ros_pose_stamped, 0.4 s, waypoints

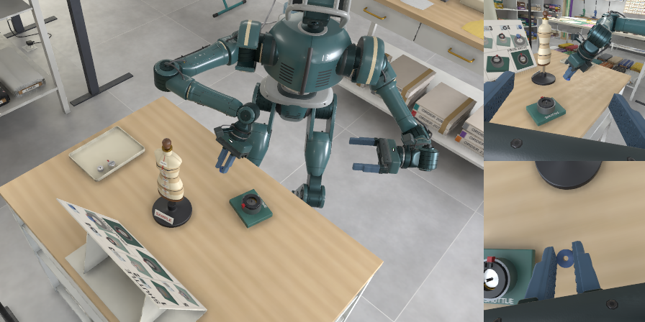R 447 -233 113, 38 -31 -87, -62 -78 0, 20. L 466 164 284, 3 -100 -7, -99 -2 -13, 110. Base. Camera 1412 -119 1242, -66 -4 -75, -13 99 7
right_pose: {position: {x: 0.4472, y: -0.2334, z: 0.1128}, orientation: {x: 0.913, y: -0.318, z: 0.240, w: 0.086}}
right_gripper: {position: 0.0196}
left_pose: {position: {x: 0.4657, y: 0.1640, z: 0.2845}, orientation: {x: 0.491, y: -0.542, z: 0.519, w: 0.442}}
left_gripper: {position: 0.1100}
base: {forward: 0.0000, left: 0.0000, turn_left: 0.000}

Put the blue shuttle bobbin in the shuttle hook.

right_pose: {position: {x: 0.5019, y: -0.1439, z: 0.1020}, orientation: {x: 0.953, y: -0.171, z: 0.247, w: 0.040}}
right_gripper: {position: 0.0148}
left_pose: {position: {x: 0.4657, y: 0.1640, z: 0.2852}, orientation: {x: 0.490, y: -0.542, z: 0.520, w: 0.442}}
base: {forward: 0.0000, left: -0.0001, turn_left: 0.000}
